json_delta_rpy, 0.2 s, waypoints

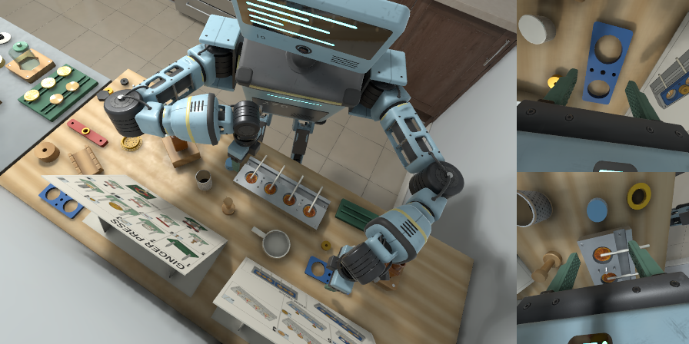R 324 -116 105, 0 -1 -100, -94 35 0, 76. L 610 218 50, 0 0 -100, 97 -26 0, 76. Base. Camera 752 -49 888, -45 -1 -89, -19 98 8

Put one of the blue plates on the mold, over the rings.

{"right": {"position": {"x": 0.1, "y": 0.5, "z": -0.2}, "rotation": {"roll": -0.2, "pitch": 0.1, "yaw": -0.2}}, "left": {"position": {"x": 0.1, "y": 1.6, "z": -15.7}, "rotation": {"roll": 0.1, "pitch": -0.2, "yaw": 0.3}}, "base": {"forward": -0.7, "left": -0.3, "turn_left": 0.0}}
